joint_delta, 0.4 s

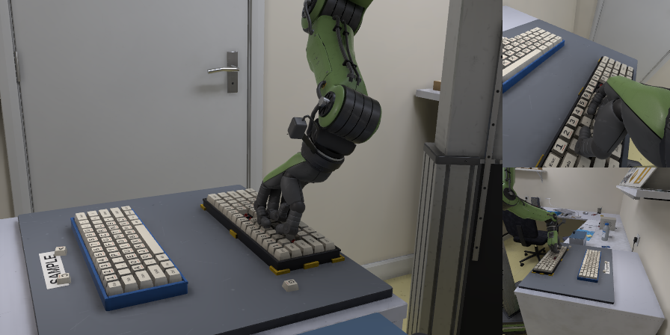R joints -34 29 103 -88 164, 159 -422 35, 29 -17 -94, -81 -57 -14, 12, tips 17 27 106, 18 65 105, 6 44 74, -10 41 66. Torso joints 930. Base. Camera 934 -389 364, -96 -8 -28, -9 100 1

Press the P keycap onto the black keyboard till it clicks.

R505497485519499502t500500501i498504505m499500500r500500500 T499 B500500500
